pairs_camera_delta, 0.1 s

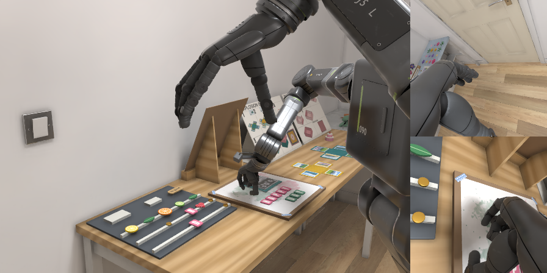R 152 203 1380, 3 97 23, -41 -20 89, 27, tips 16 17 107, 16 76 108, 6 43 74, -10 40 66, -22 39 59. L 31 -28 528, 0 96 27, 100 -1 4, 96, tips 15 12 123, 21 -106 124, 4 -106 125, -13 -107 122, -28 -104 102. Base. Camera 609, 0 -96 -27

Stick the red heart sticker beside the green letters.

R: position x=-55 y=+5 z=-14 rotation rx=+0.6 ry=+5.7 rz=+1.7 grip=+1 thumb thumb_x=+0 thumb_y=+0 thumb_z=+0 index index_x=+0 index_y=+1 index_z=+0 middle middle_x=+0 middle_y=+0 middle_z=-1 ring ring_x=+0 ring_y=+0 ring_z=+0 little little_x=+1 little_y=+0 little_z=-1 | L: position x=+0 y=+0 z=+0 | base forward=+0 left=+0 turn_left=+0.0
